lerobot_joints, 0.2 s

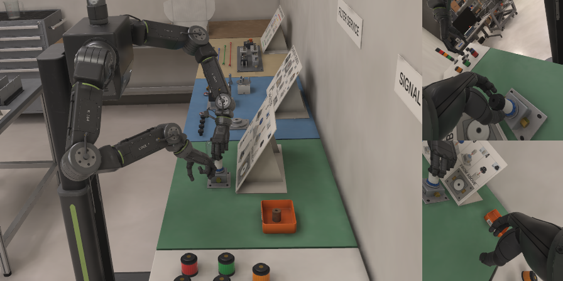R joints -11 49 -25 130 16 -60 34, 370 -205 181, 0 0 -100, 96 26 0, 44, tips 13 11 104, 20 68 105, 5 68 105, -9 34 56, -18 33 50. L joints 77 30 -128 85 -45 27 94, 420 84 114, 0 2 -100, 23 97 1, 38, tips 13 -14 104, 20 -64 105, 5 -65 105, -9 -34 55, -18 -33 50. Torso joints 920. Base. Camera 482 -1682 1002, -4 90 -42, 100 3 -5
{"right_j1.pos": -11.0, "right_j2.pos": 49.1, "right_j3.pos": -24.9, "right_j4.pos": 130.2, "right_j5.pos": 16.4, "right_j6.pos": -60.4, "right_j7.pos": 34.0, "right_grip.pos": 55, "right_thumb_x.pos": 12.6, "right_thumb_y.pos": 10.9, "right_thumb_z.pos": 104.3, "right_index_x.pos": 20.4, "right_index_y.pos": 67.6, "right_index_z.pos": 104.9, "right_middle_x.pos": 5.0, "right_middle_y.pos": 67.7, "right_middle_z.pos": 105.1, "right_ring_x.pos": -8.5, "right_ring_y.pos": 33.8, "right_ring_z.pos": 55.5, "right_little_x.pos": -17.8, "right_little_y.pos": 33.3, "right_little_z.pos": 49.8, "left_j1.pos": 77.3, "left_j2.pos": 29.6, "left_j3.pos": -128.2, "left_j4.pos": 85.1, "left_j5.pos": -44.8, "left_j6.pos": 27.2, "left_j7.pos": 93.7, "left_grip.pos": 47, "left_thumb_x.pos": 12.8, "left_thumb_y.pos": -14.1, "left_thumb_z.pos": 104.1, "left_index_x.pos": 20.1, "left_index_y.pos": -64.0, "left_index_z.pos": 104.9, "left_middle_x.pos": 4.9, "left_middle_y.pos": -64.6, "left_middle_z.pos": 104.6, "left_ring_x.pos": -8.7, "left_ring_y.pos": -34.2, "left_ring_z.pos": 55.4, "left_little_x.pos": -18.0, "left_little_y.pos": -32.6, "left_little_z.pos": 49.9, "t1.pos": 919.9, "forward.pos": 0.0, "left.pos": 0.0, "turn_left.pos": 0.0}

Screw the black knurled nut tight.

{"right_j1.pos": -10.9, "right_j2.pos": 49.2, "right_j3.pos": -24.9, "right_j4.pos": 130.2, "right_j5.pos": 16.5, "right_j6.pos": -60.5, "right_j7.pos": 34.0, "right_grip.pos": 54, "right_thumb_x.pos": 12.7, "right_thumb_y.pos": 10.4, "right_thumb_z.pos": 104.3, "right_index_x.pos": 20.4, "right_index_y.pos": 67.7, "right_index_z.pos": 104.9, "right_middle_x.pos": 5.0, "right_middle_y.pos": 67.8, "right_middle_z.pos": 105.1, "right_ring_x.pos": -8.6, "right_ring_y.pos": 33.8, "right_ring_z.pos": 55.5, "right_little_x.pos": -18.4, "right_little_y.pos": 33.4, "right_little_z.pos": 49.2, "left_j1.pos": 86.3, "left_j2.pos": 26.4, "left_j3.pos": -145.6, "left_j4.pos": 98.2, "left_j5.pos": -34.7, "left_j6.pos": -8.1, "left_j7.pos": 116.8, "left_grip.pos": 47, "left_thumb_x.pos": 12.9, "left_thumb_y.pos": -14.1, "left_thumb_z.pos": 104.1, "left_index_x.pos": 20.0, "left_index_y.pos": -64.1, "left_index_z.pos": 104.8, "left_middle_x.pos": 4.9, "left_middle_y.pos": -64.5, "left_middle_z.pos": 104.7, "left_ring_x.pos": -8.7, "left_ring_y.pos": -34.2, "left_ring_z.pos": 55.4, "left_little_x.pos": -17.9, "left_little_y.pos": -32.9, "left_little_z.pos": 49.6, "t1.pos": 919.5, "forward.pos": 0.2, "left.pos": 0.0, "turn_left.pos": 0.0}
